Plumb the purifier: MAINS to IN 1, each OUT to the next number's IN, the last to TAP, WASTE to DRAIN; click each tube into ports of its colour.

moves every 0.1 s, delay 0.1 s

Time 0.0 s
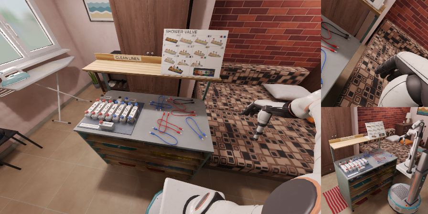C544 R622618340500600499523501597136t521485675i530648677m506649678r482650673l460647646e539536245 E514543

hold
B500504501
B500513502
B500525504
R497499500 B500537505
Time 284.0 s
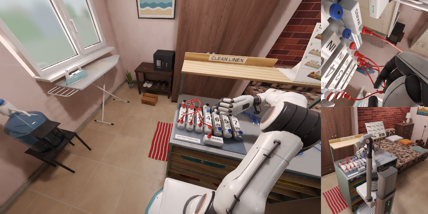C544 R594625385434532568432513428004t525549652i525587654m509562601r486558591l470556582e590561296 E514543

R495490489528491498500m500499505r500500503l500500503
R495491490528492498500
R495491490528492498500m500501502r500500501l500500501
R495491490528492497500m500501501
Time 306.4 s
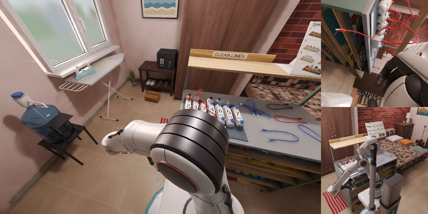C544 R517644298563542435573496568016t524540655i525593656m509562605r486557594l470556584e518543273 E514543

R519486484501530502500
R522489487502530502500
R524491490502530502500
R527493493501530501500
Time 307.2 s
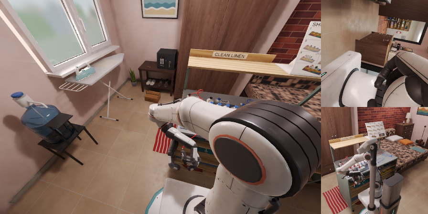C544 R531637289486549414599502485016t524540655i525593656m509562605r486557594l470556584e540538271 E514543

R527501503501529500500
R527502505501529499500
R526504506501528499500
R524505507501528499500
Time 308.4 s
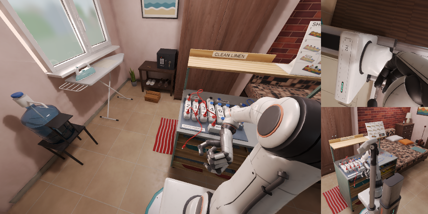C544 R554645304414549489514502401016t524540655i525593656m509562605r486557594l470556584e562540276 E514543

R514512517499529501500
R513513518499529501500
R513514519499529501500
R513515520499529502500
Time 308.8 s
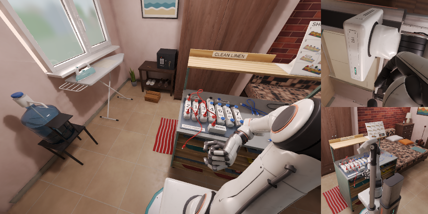C544 R561651316417548530465499406016t524540655i525593656m509562605r486557594l470556584e573543276 E514543

R513515521499529502500
R513516523499529502500
R512517525499528503500
R511518527500527503500
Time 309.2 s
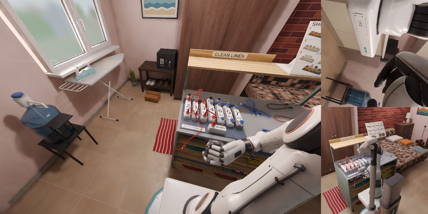C544 R567658327435545561430494429016t524540655i525593656m509562605r486557594l470556584e581546276 E514543

R508518527500523502500
R500514523500516501500
R493510518500509500500
R492505509
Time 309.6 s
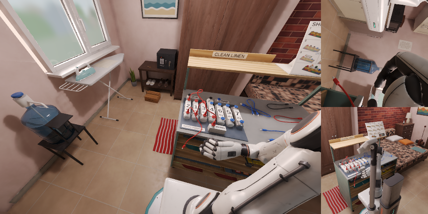C544 R570665339453544577413490452016t524540655i525593656m509562605r486557594l470556584e584548278 E514543

hold
R498499499
R499499500500500500500
R498501500t500502500i500498500
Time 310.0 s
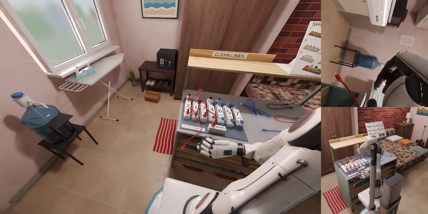C544 R569666341455544578412491454016t524540655i525593656m509562605r486557594l470556584e584548278 E514543

R496508500499500502500i500499500r500500499
R493517500497500505500t501505498i501496498m500500497r500500497l501500498
R491527500494500509500t500499500i500499500m500500501r499500500l501500500
R489533500492500512500t500503499i500496499m500500499r500500499l500500499
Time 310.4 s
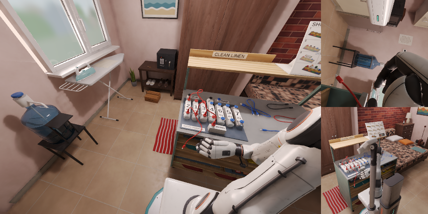C544 R567672341453544576412484454011t524544654i525591655m509562604r486557592l470556583e590554283 E514543

R487537501490500514500t500499501i500500501m500500502r500500502l500500501
R486539501489500516500t500502500i500498500m500501500r500501500
R486536502490500514500t501505498i501494498m500500497r500501497l501501498
R486530504492500511500t500501500i500498500m500500501r499500500l501500500
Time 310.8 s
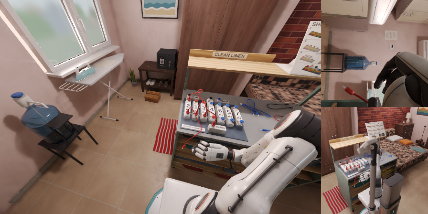C544 R561688341442543569419458458010t524544654i525590656m509562605r486557593l470556584e603573297 E514543

R487521508495501507500t500499501i500501501r500499501l500500501
R488513510497501504500
R489507510498500502500
R491505508t500499500
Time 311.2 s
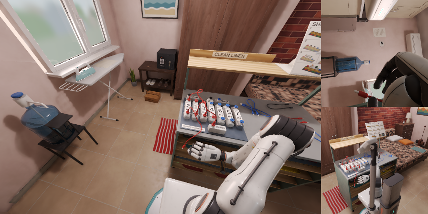C544 R556696344438542566424448462009t525545655i525589656m509561605r486557593l470556584e605581303 E514543

R495502504
hold
hold
hold
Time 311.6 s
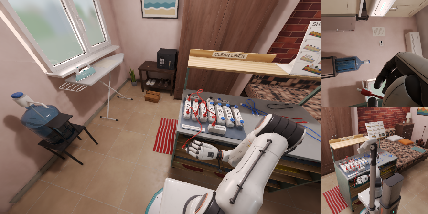C544 R554697347438542566424447462010t524544655i525589656m509562606r486557593l469556584e604583305 E514543

R493501500501503500500
R487502501501505499500
R486503503
R489503505500501500500
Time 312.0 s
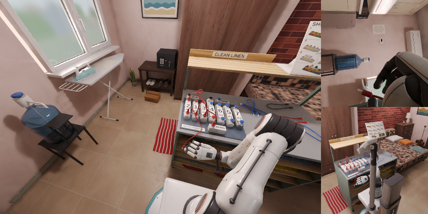C544 R551698347440542568423448464010t524544655i525589656m509562606r486557593l469556584e603583306 E514543

R491504506
R493504507
R495503506
R496502504
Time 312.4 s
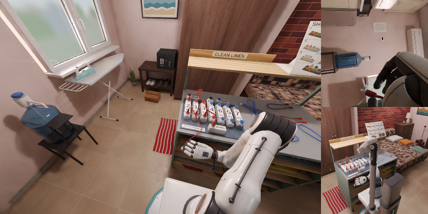C544 R547700350441542569422448465010t524544655i525589656m509562606r486557593l469556584e601584310 E514543

hold
hold
hold
hold
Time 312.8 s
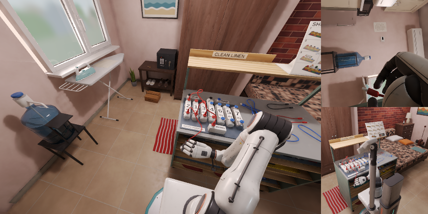C544 R546700351441542569422448465010t524544655i525589656m509562606r486557593l469556584e600585310 E514543

hold
R499499499
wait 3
Rt500505500i500495500
hold
Rt500505500i500495500
Ri501495500
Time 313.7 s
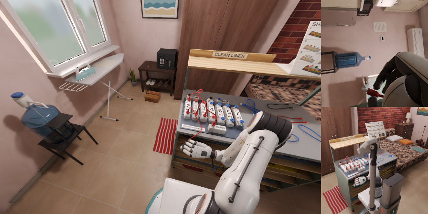C544 R546700351441542569422448465004t524548654i525585657m509562606r486557593l469556584e600585310 E514543

Rt500502500i501495500
Rt500502500i501495500
Rt500499500i500499500
Rt500503498i500496497m500500498r500501499l501500499
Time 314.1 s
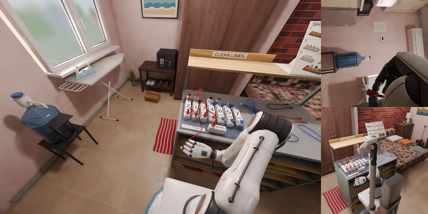C544 R546700351441542569422448465000t524550655i526581657m509562606r486557593l469556584e600585310 E514543

Rt501507496i501493495m500499495r500500496l501500496
Rt501510495i501491495
Rt501509496m500500495r500500496l501501496
Rt501509496i502491496m500500495r500500496l501501496
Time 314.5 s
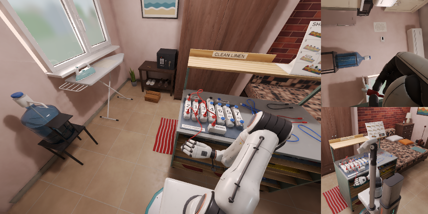C544 R546700351441542569422448465000t525551653i526580656m509561601r486557590l470556581e600585310 E514543

Rt501509497r500501496
Rm500500496r500501496l500501497
Rm500500496r500501496l500501497
R500495498t502516493i502485492m500500496l500501497
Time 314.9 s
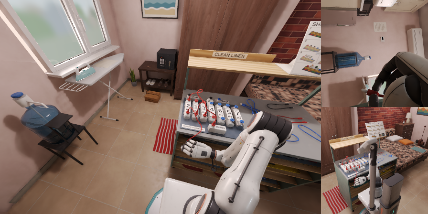C544 R546700351441542569422448465000t524551654i527580656m509561595r486557585l470558577e600585310 E514543

R501487497t503524487i504478486m500501497r499501497l500501497
R503476494t504524487i505477486m500501497r499502498
R505466491t504525487i505476486m500502498r499502498
R506463480i505477486m500502498r500502498l500501499
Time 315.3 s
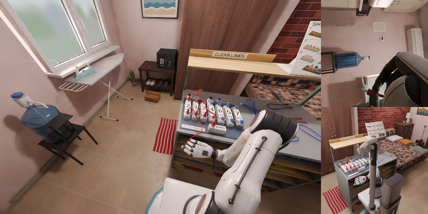C544 R547695350441542569422448465000t525552654i526579656m509562591r486558581l469559573e599579307 E514543

R505464464r500502498
R503463456
R502458459
R500452469
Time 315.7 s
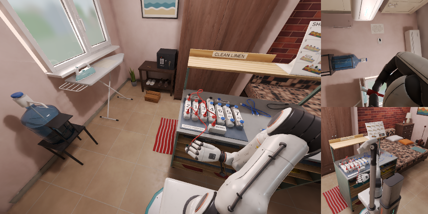C544 R549677335442542569422448466000t525552654i526579656m509564589r486561580l469560572e595560289 E514543

R498445481
R496441492
R496439500
R495441507
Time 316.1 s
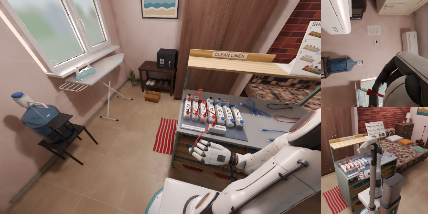C544 R549656328442543569421449466000t525552654i526579656m509564589r486561580l469560572e581546276 E514543

R495442514
R495442520
R495444525
R496447530
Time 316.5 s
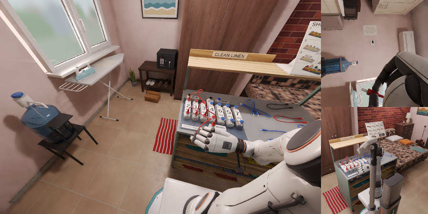C544 R547629335442544568421449466000t525552654i526579656m509564589r486561580l469560572e557536260 E514543

R497450535
R500453540502499501500
R505459544502499499500
R511465548502500498500
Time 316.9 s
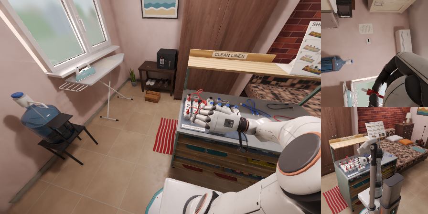C544 R546611348441544568421449465000t525552654i526579656m509564589r486561580l469560572e553536258 E514543

R517472550502500496500
R522479552502500495500
R527486553502500494500
R533492550503500494500
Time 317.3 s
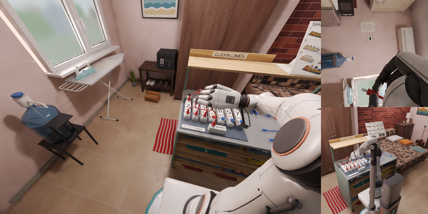C544 R554598371443548566419455463000t525552654i526579656m509564589r486561580l469560572e562539271 E514543

R539498546503501493500
R543505539503502493500
R546511533503502492500t503525486i505476485
R548518528503502492500
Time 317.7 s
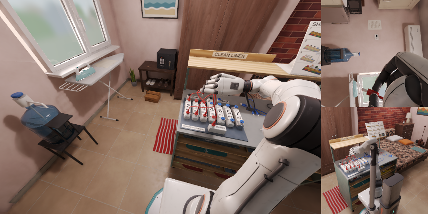C544 R568598388446552566416462461000t525552654i526579656m509564589r486561580l469560572e571545283 E514543

R548524525504502492500
R544531524504503492500
R537538524504503493500
R530544523504503493500
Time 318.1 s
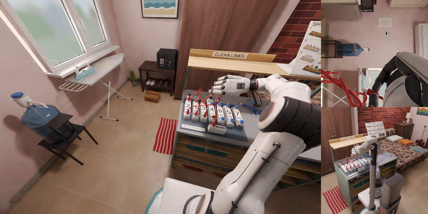C544 R590611401454555569411474461000t525552654i526579656m509564589r486561580l469560572e586559297 E514543

R524549522504504493500
R518552522504504493500
R511553523504504494500
R496547526504504494500
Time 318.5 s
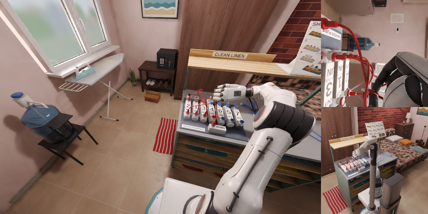C544 R600632411461556573408483463000t525552654i526579656m509564589r486561580l469560572e592569305 E514543

R476534529504503495500
R465519532504503496500
R468507537503503496500
R475501534502502497500
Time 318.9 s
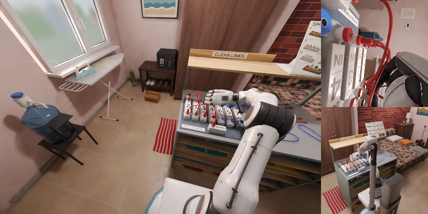C544 R590645425466554577406490466000t525552654i526579656m509564589r486561579l469560572e587572311 E514543

R480499527502501498500
R482500517502501499500
R482499509
R486500503
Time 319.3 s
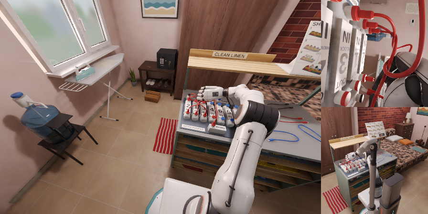C544 R582645435469554578406493467000t525552654i526579656m509564589r486561579l469560572e583574314 E514543

hold
hold
hold
hold
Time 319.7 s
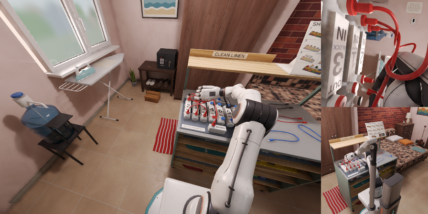C544 R579645436469554579406493467000t525552654i526579656m509564589r486561579l469560572e583573314 E514543

R498501500502501496500
R498503500503501493500
R498505499502500495500
R500506499501500498500
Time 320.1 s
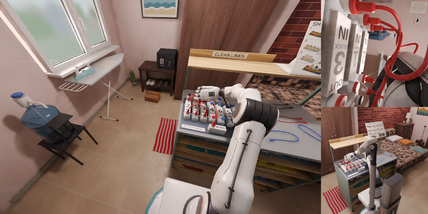C544 R579645436472553580405498468000t525552654i526579656m509564589r486561579l469560572e581571313 E514543

R500505499
R500503499
R500502498
R501502498
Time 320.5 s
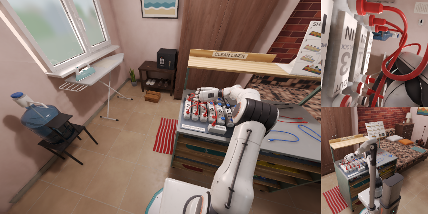C544 R579648436473553580405500468000t525552654i526579656m509564589r486561579l469560572e581571313 E514543

hold
R501501498
hold
R502501498
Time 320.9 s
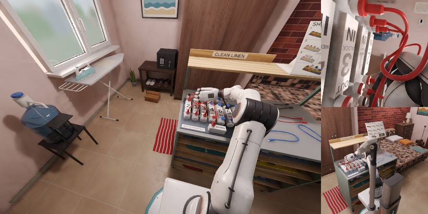C544 R579648435473553580405500468000t524552654i526579656m509564589r486561579l469560572e581571313 E514543

R501501498
R501501498
hold
hold
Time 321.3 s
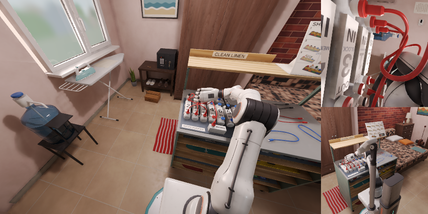C544 R580648435473553580405500468000t524552654i526579656m509564589r486561579l469560572e582571313 E514543

R502503497t504524487i505477485
R502504495t503523488i504477486
R502504494t503522489i504478487
R502504495t503521489
R503504495
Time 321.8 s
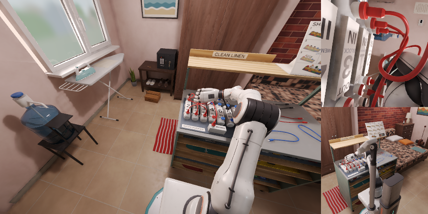C544 R580649434472553580405500468000t523553654i527579657m509564589r486561579l469560572e582570313 E514543

R503505495i503478487
hold
R502504496
hold
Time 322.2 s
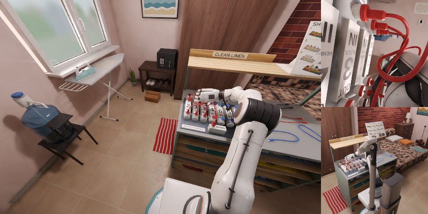C544 R580649434472553580405500468000t523553654i527580657m509564589r486561579l469560572e582570312 E514543

hold
Rt505520490i504479488
R501504498t504519491i503480489
R500504499t504518491i504481489
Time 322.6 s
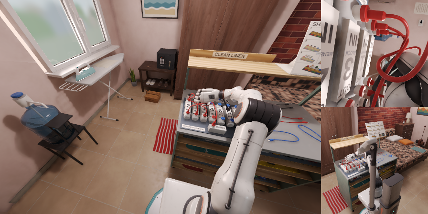C544 R580649433473553580405500468000t523553654i526579657m509564589r486561579l469560572e582570312 E514543

R500505499t504517491
R500506499i503482490
R500507499t504516492
hold
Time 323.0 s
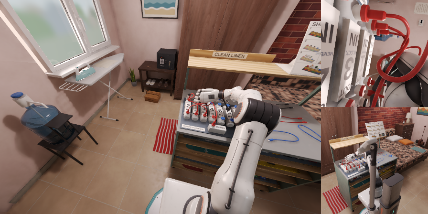C544 R580649434473553580405500468000t522553655i526580657m509564589r486561579l469560572e582570313 E514543

Ri503483490
hold
hold
hold
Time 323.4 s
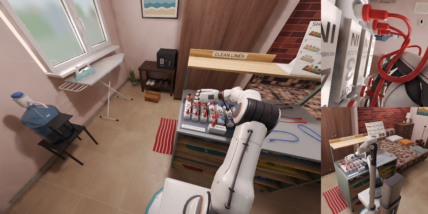C544 R580650434473553580405500468000t523553655i529580658m509564589r486561579l469560572e582571313 E514543

R501505499t504522488i502477485
R500509499t505526486i503474483
R500513499t505526485i503473482
R500516499i505473483
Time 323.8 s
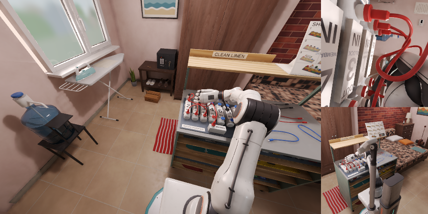C544 R580651434473553580405500468000t521553654i526580657m509564589r486561579l469560572e582571313 E514543

R500518499
R500518499
R500519499
hold
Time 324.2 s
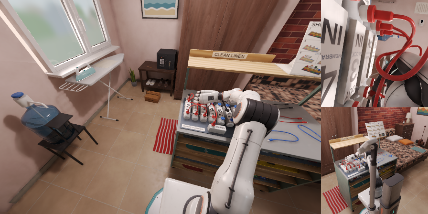C544 R580652434473553581405500468000t518554653i526580658m509564589r486561579l469560572e582572314 E514543

hold
R499517500
hold
R499515500
R500507499
R500498499
